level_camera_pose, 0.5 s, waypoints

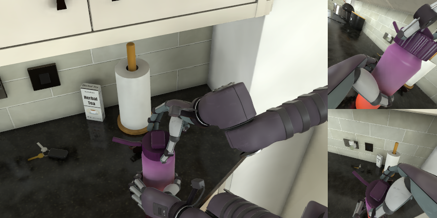R -13 666 601, -44 89 -12, -27 0 96, 87, tips 15 -9 140, 24 93 141, 7 94 141, -9 32 70, -22 32 62. L -13 806 604, 2 42 91, 100 1 -3, 68, tips 15 -2 140, 22 -84 141, 5 -87 141, -12 -89 136, -27 -82 120. Camera 934, 0 68 73, 100 0 0
R497667400456589488473500596087t500500500i500500500m500500500r500500500l500500500 L497702401502542591600501497068t500500500i500500500m500500500r500500500l500500500

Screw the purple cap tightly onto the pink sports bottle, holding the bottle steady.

R497666401461588475446500584088l500500499 L497702401502542591600501497053t499458493i498527494m500516497r500508499l499503500
